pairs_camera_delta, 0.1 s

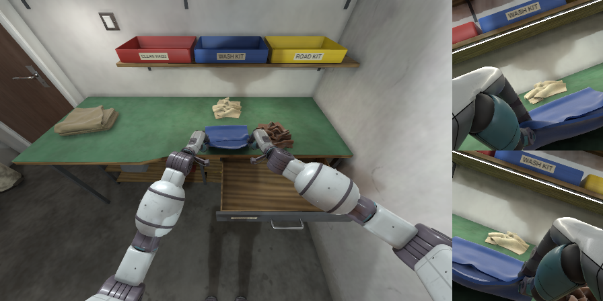R 130 -44 813, -28 13 95, 0 -99 14, 0, tips 21 47 154, 29 63 155, 6 60 154. L -100 -37 812, 27 13 95, 1 99 -13, 0, tips 19 -48 152, 25 -66 154, 5 -63 153. Base. Head 0 49. Camera 1464, 0 -66 -75

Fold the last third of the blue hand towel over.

R: position x=+0 y=-17 z=-1 rotation rx=-5.5 ry=+0.0 rz=+0.0 thumb thumb_x=+5 thumb_y=+35 thumb_z=-15 index index_x=-1 index_y=-26 index_z=-11 middle middle_x=+0 middle_y=-8 middle_z=-5 | L: position x=-1 y=-17 z=+0 rotation rx=-5.5 ry=+0.0 rz=+0.0 thumb thumb_x=+6 thumb_y=-30 thumb_z=-13 index index_x=+4 index_y=+22 index_z=-10 middle middle_x=+2 middle_y=+9 middle_z=-4
